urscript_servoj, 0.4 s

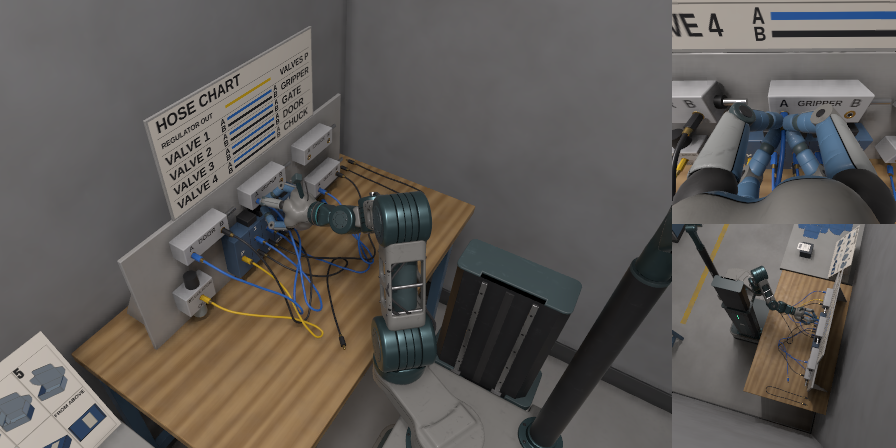R joints 115 22 15 124 -48 -19 100, -195 -647 270, -1 -96 -27, -70 20 -68, 9, tips 0 -14 154, 10 0 152, 0 15 155, -16 0 155. Torso joints 580. Base. Camera 557 41 1146, -62 -39 -69, -54 84 1
servoj([2.0105, 0.3818, 0.2630, 2.1680, -0.8348, -0.3313, 1.7379])
rq_move(240)
set_thumb([0.000, -0.014, 0.154])
set_index([0.010, 0.000, 0.152])
set_middle([0.000, 0.015, 0.155])
set_ring([-0.016, 0.000, 0.155])
set_torso([0.580])
set_base([0.000, 0.000, 0.0000])

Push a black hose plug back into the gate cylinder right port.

servoj([2.0097, 0.3906, 0.2173, 2.1704, -0.8202, -0.2828, 1.7675])
rq_move(193)
set_thumb([0.000, -0.029, 0.158])
set_index([0.029, 0.000, 0.157])
set_middle([0.000, 0.029, 0.157])
set_ring([-0.029, 0.000, 0.157])
set_base([0.000, 0.000, 0.0001])
